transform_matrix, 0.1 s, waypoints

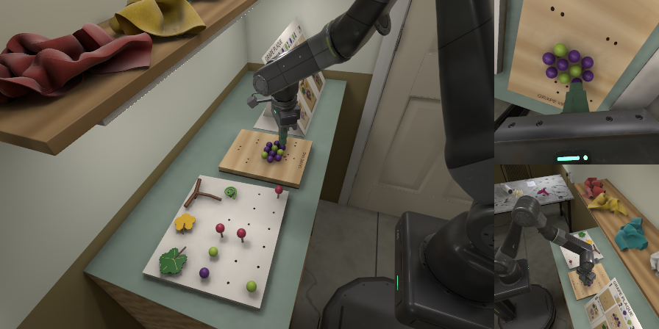R 523 -231 68, 0 0 -100, 52 -85 0, 0. Base. Camera 356 394 583, 31 -66 -69, -93 -37 -6
matrix: 0.855 0.519 -0.003 0.523 0.519 -0.855 0.001 -0.231 -0.002 -0.002 -1.000 0.068; gripper: 0.000
base: 0.000 0.000 0.000

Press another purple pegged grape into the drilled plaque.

matrix: 0.855 0.519 0.003 0.523 0.519 -0.855 0.003 -0.231 0.004 -0.001 -1.000 0.052
base: 0.001 0.000 0.000
